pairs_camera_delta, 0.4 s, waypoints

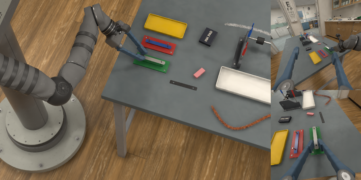R 26 -140 1687, 71 53 46, -34 83 -44, 13. L -66 -493 1634, 70 71 -10, -71 70 0, 124. Camera 2265, 1 -47 -88

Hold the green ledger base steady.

R: position x=-1 y=+7 z=+14 rotation rx=+0.2 ry=+0.0 rz=-0.3 grip=-13 | L: position x=+0 y=+0 z=+0
